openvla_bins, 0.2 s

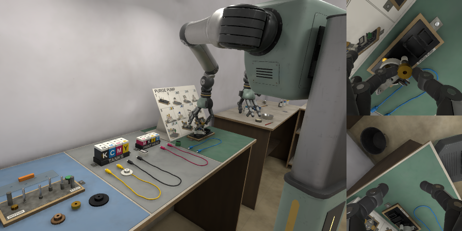R 432 -19 1265, -8 96 27, 34 28 -90, 50, tips 0 -35 145, 23 103 129, 0 33 147, -23 101 131. L 174 36 1218, -6 96 27, 100 6 3, 20, tips 0 21 145, 23 -78 145, 0 -17 146, -23 -78 145. Base. Camera 427, 7 -96 -26

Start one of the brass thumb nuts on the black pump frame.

128 128 128 128 128 128 101 128 128 128 128 128 128 128 128 128 128 128 128 128 128 128 128 120 126 13 128 132 129 128 128 128 128 122 130 128 128 128 128 128 128
